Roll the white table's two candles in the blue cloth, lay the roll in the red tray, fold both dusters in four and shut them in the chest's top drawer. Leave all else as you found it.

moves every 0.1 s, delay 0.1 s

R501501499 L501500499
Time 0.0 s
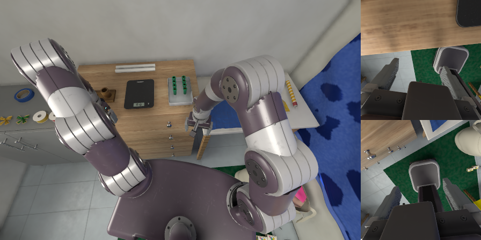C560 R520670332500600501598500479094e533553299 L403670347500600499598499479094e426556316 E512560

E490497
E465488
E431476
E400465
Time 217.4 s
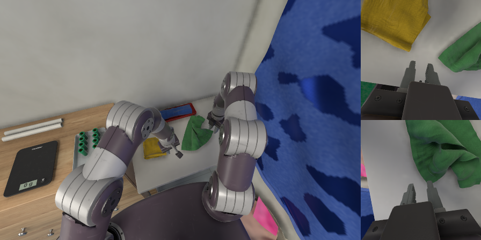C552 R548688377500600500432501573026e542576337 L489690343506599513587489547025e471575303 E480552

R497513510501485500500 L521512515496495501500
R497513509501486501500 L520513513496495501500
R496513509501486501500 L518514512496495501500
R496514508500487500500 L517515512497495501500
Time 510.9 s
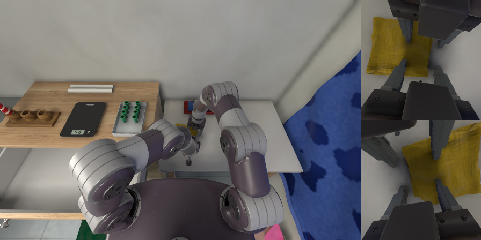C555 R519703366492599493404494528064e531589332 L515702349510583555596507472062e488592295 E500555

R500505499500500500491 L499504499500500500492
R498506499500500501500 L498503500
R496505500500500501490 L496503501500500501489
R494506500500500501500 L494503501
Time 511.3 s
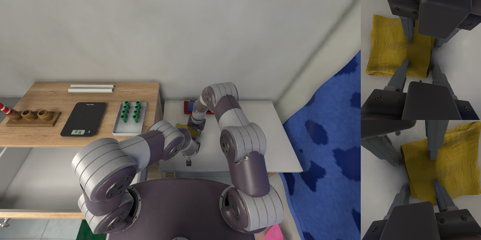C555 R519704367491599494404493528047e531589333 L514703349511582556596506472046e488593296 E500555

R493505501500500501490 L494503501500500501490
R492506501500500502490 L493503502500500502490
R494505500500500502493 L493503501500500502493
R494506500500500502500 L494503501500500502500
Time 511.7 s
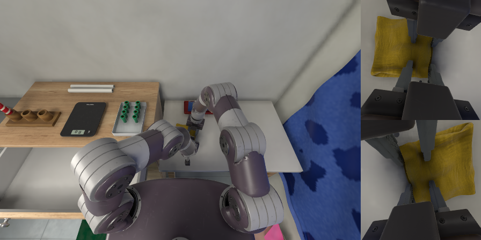C555 R517703367490599495404492528037e531590333 L512703350509582556596509472036e487593297 E500555

R494506500500500502500 L493503501500499503500
hold
R495506500 L497503500500500501500
hold
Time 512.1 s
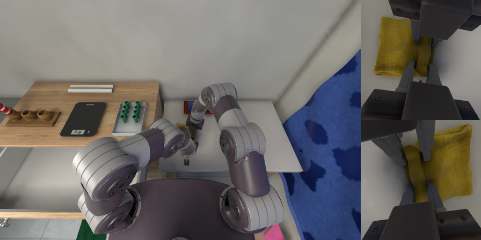C555 R516703368488599495405490528030e530590333 L511703350507582556595511472029e487592298 E500555

hold
hold
hold
R495505500500499503492 L495503501500500502493
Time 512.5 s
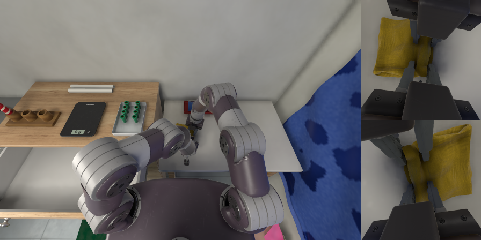C555 R516703368488599495405490528030e530590333 L511703350507582556595511472029e487593297 E500555

R493504500500499504490 L494503501501500503490
R492504501500500504490 L494503501501500503492
R494504500500500504490 L494503500500500503490
R495504500501500503490 L495503500
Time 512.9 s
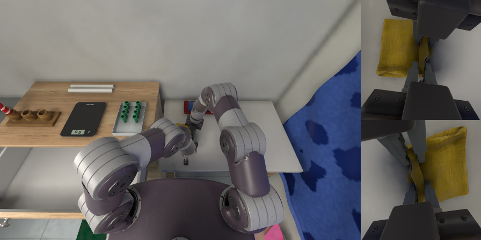C555 R515703368484599496405486528020e531590333 L510702351504582558595514472012e488592298 E500555

R496505500500500501494 L495504500500499501494
R495505500500500500494 L495504500500499500495
R494505500500500500494 L494506500
hold
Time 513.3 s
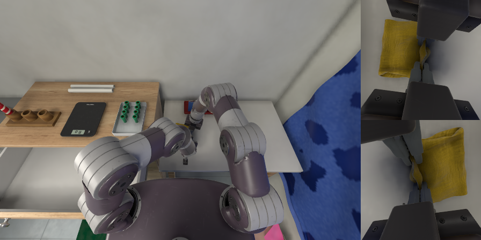C555 R513703369483598497405484527006e530590333 L508702352503581558595516473007e488592298 E500555

hold
hold
R498506499499500500490
hold
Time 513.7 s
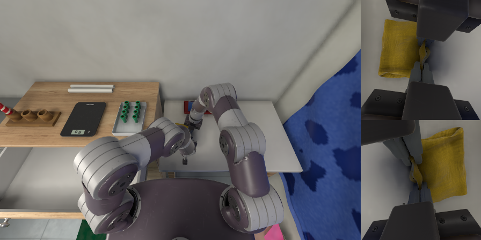C555 R512703369483598497405484527005e530590333 L508702352503581558595516473007e488592298 E500555

hold
R498504499 L496503498
R497495499499501499500 L494494498498502499500
R495484498499503497500 L492483498497503497500
R493477497499503496500 L491477497498503497500
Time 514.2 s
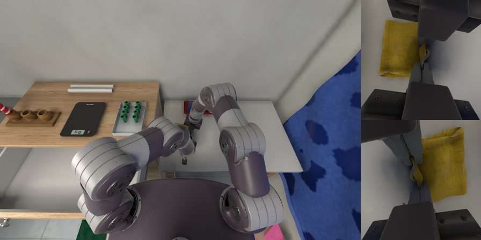C555 R512701368484599496405486529005e529587331 L507700351505582557595514471005e484588296 E500555

R493474496499503496500 L491475496498503497500
R495474496499503496500 L493476496498503497500
R496477498499503496500 L493478498498502497500
R497487499 L495487499499501498500
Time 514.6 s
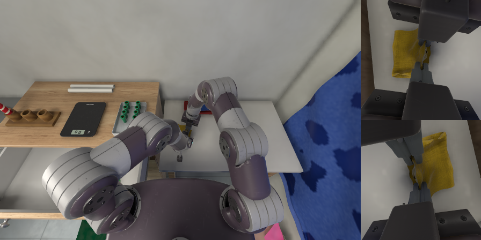C555 R510691367489599495406491533005e527579328 L504689350512583554594509466005e478579293 E500555

R499495500 L498496499
hold
hold
hold
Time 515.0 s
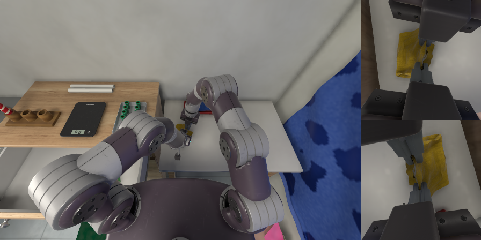C555 R509688366490599494406493534004e527578327 L503687350513583554594507466005e477578292 E500555

R499509500499504500500 L503509499502502501500e505506504
R500519500499509500500e499508503 L506518499504505501500e508515506
R501524501499510501500e500507504 L508523499506506502500e510519506
R501523501499510501500 L508522500506505502500e511519506
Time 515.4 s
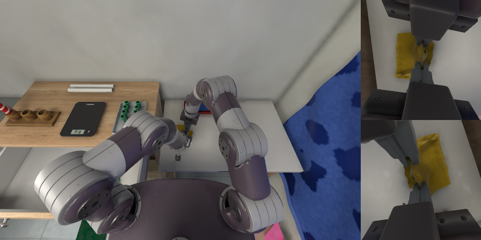C555 R509693367490599494409493542004e527582330 L505691350514582556592510462005e480583294 E500555

R500524501499511501500e502511503 L508522499506505501500e512520507
R500521500499510500500 L507520498506506501500e511518507
R500513501499506500500 L505512498
L503506498501502500490
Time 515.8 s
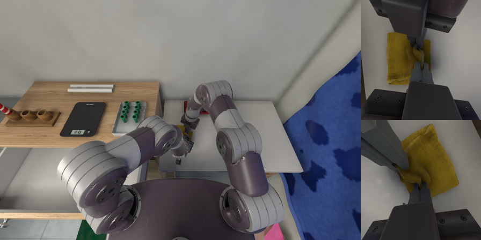C555 R509701367488599493415493553004e526588332 L507699350516577561589515458005e483589297 E500555

R499501501
hold
hold
hold
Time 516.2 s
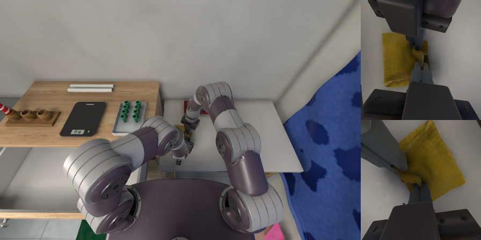C555 R510702367488599492416494554004e527589332 L508700350516577562589516457004e484590297 E500555

R501502499499501497511
R504503498497501494525
R505503497498501495500 L501501498
R506502495499500497513
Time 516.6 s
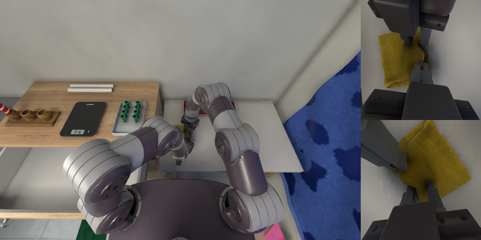C555 R511702367493599490416500555030e526590333 L508700350517577562589515456004e484590297 E500555

R507503494
R506503494500500501500
R504503495502500504500
R502504497504500507500
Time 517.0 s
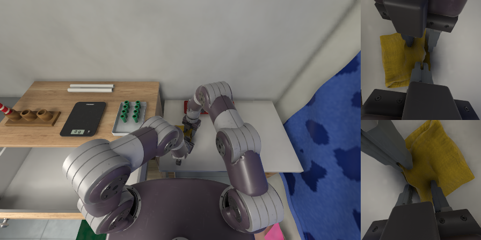C555 R513702365492599491416499555043e527589332 L508700350517577562589515456004e484590297 E500555

R501504497504500507500
R501504497504500506500
hold
hold
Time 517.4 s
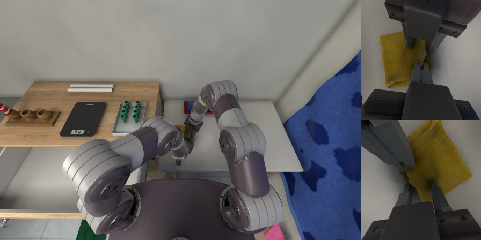C555 R513702366483598497417487555042e530587332 L508700350517577562589515456004e484590298 E500555

hold
R500503497501499503500
R500503498503499505494
R499503498503500505500
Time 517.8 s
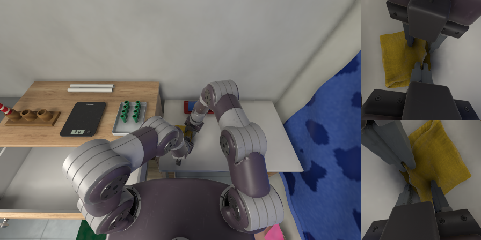C555 R513702365480598499417484554037e532586332 L508700350517577562589515456004e484590298 E500555

R497503501502500504493
R496504502502500504500
R495504503503500505493
R494504503503499506500
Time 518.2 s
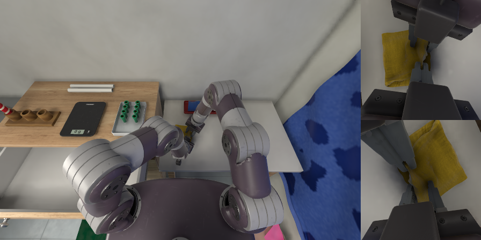C555 R513702366475597502419477554025e533587331 L508700350517577562589515456004e484590298 E500555

R494504502504499506494
R493505504505500507500
R495505502504500507496
R495505502503499506500
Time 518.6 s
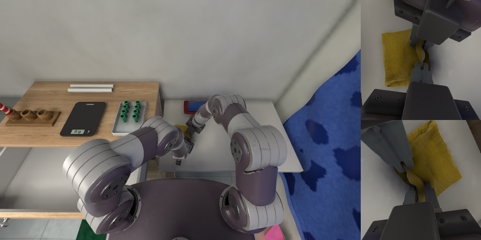C555 R512702367467594507421468552015e537594320 L508699351517577562589515456004e484590298 E500555

R495505501502499504500
hold
Re500508492
R499501500500500500500e500499500 Le500499499
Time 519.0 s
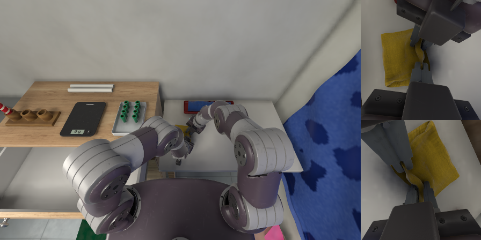C555 R511702367465593509422466552016e538597317 L508699350517577562589516456004e484590298 E500555

hold
hold
hold
hold
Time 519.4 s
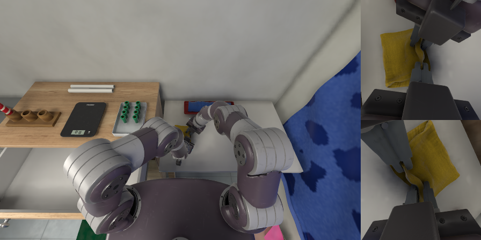C555 R511702367465593509422466552015e538598316 L508700350517577562589515456004e484591297 E500555

R499503499500500500503
R499503500500499500512
R497503500499499499500
R496504500498500498510
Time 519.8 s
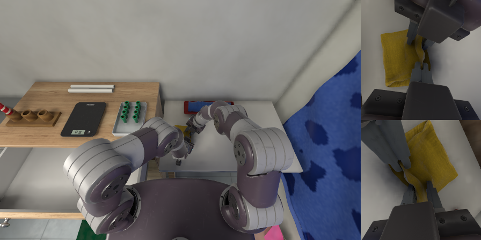C555 R511702368465593508421466551027e538598317 L508701350517577562589515456004e484591298 E500555

R495504501497500497500
R495505501496500495510
R494504501496500494500
R495505500496499494500
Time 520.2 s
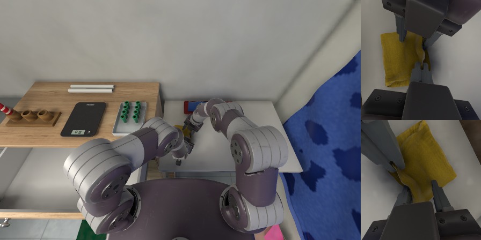C555 R509702369471596505420473553046e535597319 L508701350517577562589515456004e484591298 E500555

R496505500496499495500
R498505500497500495500
R499504500498500497500
hold
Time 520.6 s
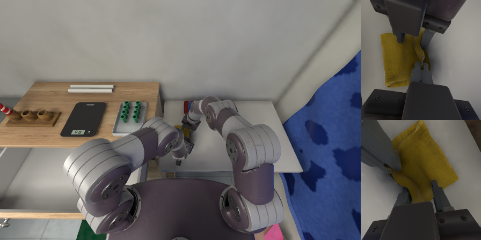C555 R508702369479598500417482554046e532598321 L508700350517577562589515456004e484591297 E500555

R499503499
hold
R499503499500500500500
R500505499498500496500
R500506499496500494500
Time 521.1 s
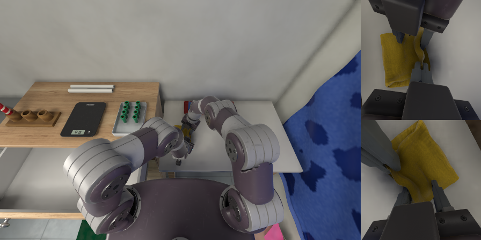C555 R508703369480598499417484554046e530599322 L508700350517577562589515456004e484591297 E500555

R500506499497500495500
R500505499499500498493
R501504498500499501500
R502504497501499503490
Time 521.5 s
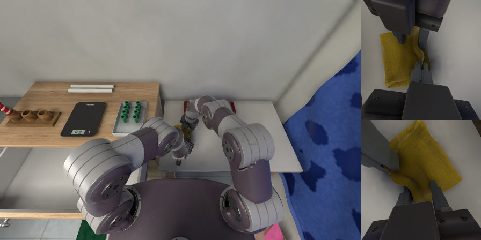C555 R508703369486599495417491555039e529600323 L508701350517577562589515456004e484591297 E500555

R503504496502500503490
R504504496502500503496
R504504496501500503500
R504504496501500503494
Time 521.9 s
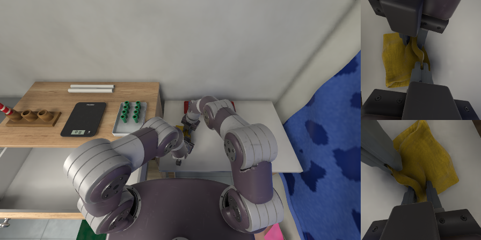C555 R509703369482598498417486554025e531599322 L508700350517577562589515456004e484591297 E500555

R504504495502500503500
R504504495503500504496
R504504495502500505500
R503504496502500505500
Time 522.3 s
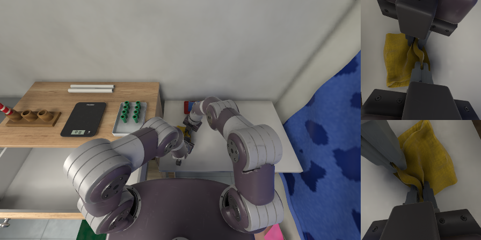C555 R511703368478598501418481554014e533598320 L508700350517577562589515456004e484591297 E500555

hold
hold
R501505497500500501500
hold
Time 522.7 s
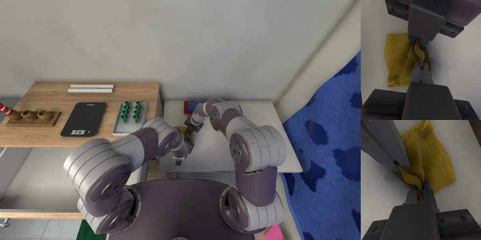C555 R511703368474596503419476553014e535597320 L508700350517577562589515456004e484591297 E500555

hold
hold
R502505496500499501497
R502505496501499502493
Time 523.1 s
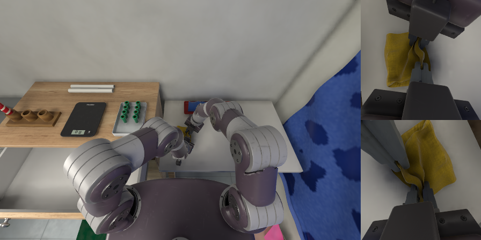C555 R511703368473596504419475553014e535597319 L508700350517577562589515456004e484591297 E500555

R503505495501500502494
R504505495500500501495
R503505495499500500495
hold
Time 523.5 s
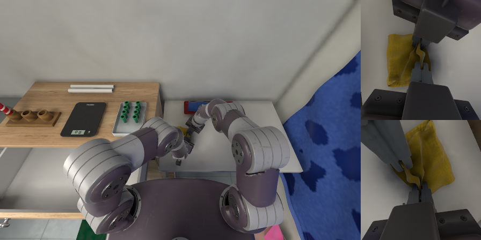C555 R512703367470595506420472552007e537597318 L508700350517577562589515456004e484591297 E500555

hold
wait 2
R499496496498500498500 L497493499499501500500
R498486495496500495500 L494485499499502500500
R496479497496501494500 L493481499499503500500
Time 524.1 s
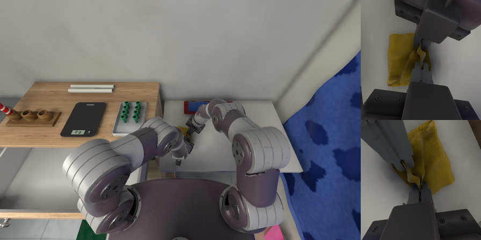C555 R512701366472596504419474553007e535594317 L507698350518577561588515455004e482588296 E500555

R495478497496501494500 L492482498498503500500
R495478498497501495500 L492482498498503500500
R496480499497500495500 L493483499499503501500
R497488499 L496490499
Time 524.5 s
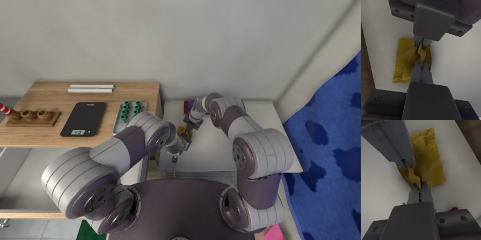C555 R510693365479598500418482555007e533589317 L505691349520579558586514452004e478582295 E500555

hold
hold
hold
hold
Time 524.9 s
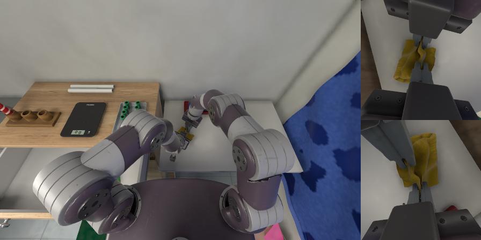C555 R510690365481598498418485555007e532587317 L503688349520579558586514450004e477579294 E500555

hold
R498506496 L498506496500500499500
R497512493502500500500 L497512493501501499500
R496516490503500500500 L495515491502501499500
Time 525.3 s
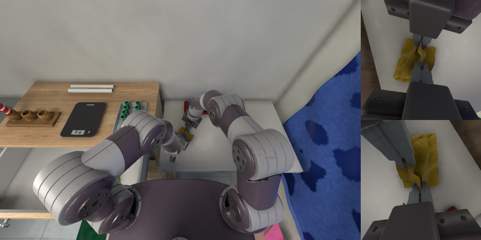C555 R509692364481598499418485555007e532588316 L503690348521579558586514450004e477581294 E500555

R495517490504500500500 L495516490
R495517490504500501500 L495516490501500499500
R495517490504500501500 L495517490502500499500
R496516491503500501500 L495516491502501499500
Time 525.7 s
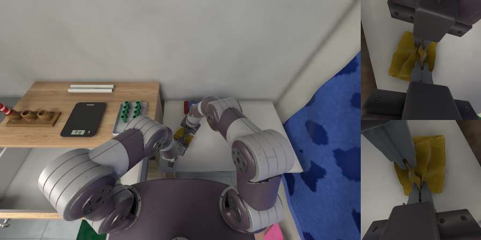C555 R507699360480598505418481554007e530590315 L501697344522577560586514451004e477586294 E500555

R496514491503500500500 L496513492
R498508495 L497508495501500499500
hold
hold
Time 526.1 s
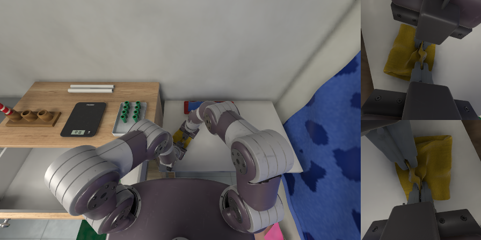C555 R506703358480598507418479553007e530592314 L500700342523576561586514450004e477590294 E500555

hold
hold
R499502499496500495500
R499502498492500489509
R501503498491500486500
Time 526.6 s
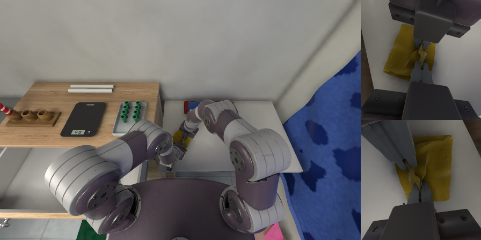C555 R506703358485599503417485554007e528592315 L499700343523576561586514451004e477590295 E500555

R504503497492500486519
R506501496493500489500
R507501495495500493516
R508501494
